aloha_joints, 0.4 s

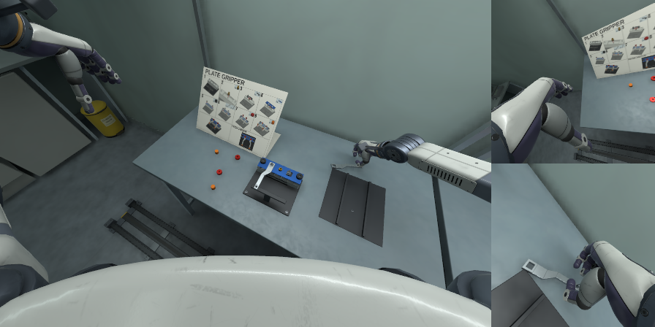R joints 60 74 -84 91 57 -36 39, 555 -475 49, -2 0 -100, 99 -11 -2, 12, tips 17 28 107, 17 66 108, 6 44 74, -10 40 66, -22 39 60. L joints 64 59 -18 119 70 -113 37, 472 337 413, 0 0 -100, -100 0 0, 96, tips 15 12 123, 21 -106 124, 4 -106 125, -13 -107 122, -28 -104 102. Torso joints 776. Camera 122 1 627, 58 1 -82, 1 -100 0
[1.111, 1.036, -0.313, 2.072, 1.229, -1.967, 0.641, 1.00, 0.015, 0.012, 0.123, 0.021, -0.106, 0.124, 0.004, -0.106, 0.125, -0.013, -0.107, 0.122, -0.028, -0.104, 0.102, 1.052, 1.297, -1.470, 1.581, 0.999, -0.636, 0.688, 0.12, 0.017, 0.028, 0.107, 0.017, 0.066, 0.108, 0.006, 0.044, 0.074, -0.010, 0.040, 0.066, -0.022, 0.039, 0.060, 0.776]

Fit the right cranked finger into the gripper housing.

[1.109, 1.037, -0.311, 2.073, 1.231, -1.967, 0.641, 1.00, 0.015, 0.012, 0.123, 0.021, -0.106, 0.124, 0.004, -0.106, 0.125, -0.013, -0.107, 0.122, -0.028, -0.104, 0.102, 0.974, 1.244, -1.478, 1.507, 0.922, -0.537, 0.753, 0.12, 0.017, 0.028, 0.107, 0.017, 0.066, 0.107, 0.006, 0.044, 0.074, -0.010, 0.040, 0.066, -0.022, 0.039, 0.060, 0.776]
